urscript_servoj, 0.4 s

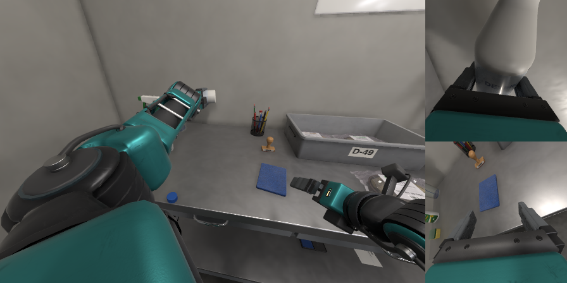R joints 60 12 -69 107 -142 64 63, 454 142 107, 46 65 -61, 51 -75 -41, 94. L joints 100 46 140 35 155 37 -32, 548 820 206, 83 56 -2, -2 8 100, 75. Torso joints 198. Camera 91 75 416, 49 71 -51, 82 -57 0
servoj([1.0470, 0.2044, -1.2077, 1.8612, -2.4811, 1.1225, 1.1006]) # right
rq_move(0) # right
servoj([1.7464, 0.8025, 2.4393, 0.6035, 2.7056, 0.6448, -0.5535]) # left
rq_move(50) # left
set_torso([0.198])

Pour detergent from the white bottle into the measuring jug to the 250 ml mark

servoj([1.0465, 0.2056, -1.2075, 1.8631, -2.4814, 1.1226, 1.1010]) # right
servoj([1.7511, 0.8013, 2.4365, 0.6089, 2.7053, 0.6464, -0.5562]) # left
rq_move(77) # left
